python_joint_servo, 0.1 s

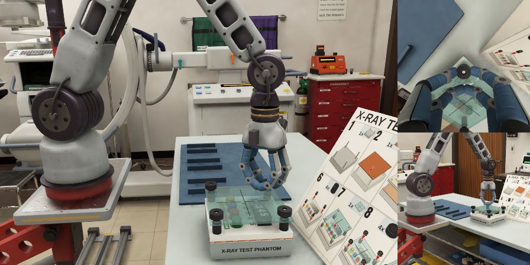R joints 14 24 121 0 34 31, 721 -107 98, 1 0 -100, 71 -71 0, 19, tips 18 -17 146, 18 18 146, -18 6 141, -18 -4 141. Torso joints 425. Base. Camera 540 -774 405, 5 96 -26, 100 -6 -3
arm.servo_j([0.237, 0.420, 2.114, 0.004, 0.600, 0.546])
arm.gripper.move(0.019)
arm.move_thumb(0.018, -0.017, 0.146)
arm.move_index(0.018, 0.018, 0.146)
arm.move_middle(-0.018, 0.006, 0.141)
arm.move_ring(-0.018, -0.004, 0.141)
torso.move(0.425)
base.move(0.000, 0.000, 0.000)

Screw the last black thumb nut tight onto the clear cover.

arm.servo_j([0.230, 0.414, 2.125, 0.002, 0.597, 0.854])
arm.gripper.move(0.005)
arm.move_thumb(0.018, 0.009, 0.133)
arm.move_index(0.018, -0.018, 0.127)
arm.move_middle(-0.018, -0.016, 0.129)
arm.move_ring(-0.018, 0.017, 0.129)
